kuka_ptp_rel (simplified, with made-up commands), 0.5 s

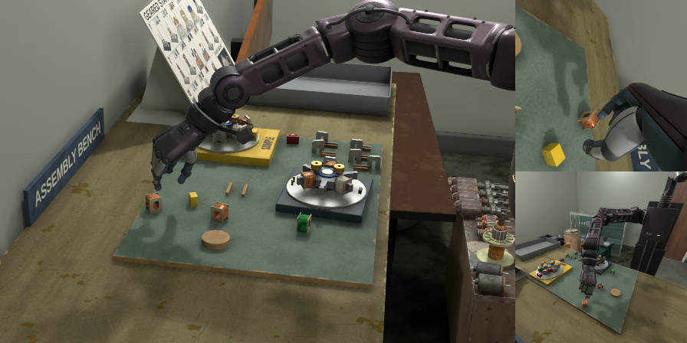R joints 93 28 -122 58 113 -25 -33, 682 -164 63, 23 -20 -95, 65 76 0, 21, tips 13 16 104, 13 63 106, 5 37 62, -8 34 56, -18 33 50. Torso joints 676. Base. Camera 245 1136 734, 19 -88 -43, -97 -22 3

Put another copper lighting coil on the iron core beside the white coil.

PTP_REL {A1 -2.30, A2 -5.96, A3 -1.45, A4 -8.67, A5 -1.09, A6 -0.59, A7 5.89}
GRIP(21.0)
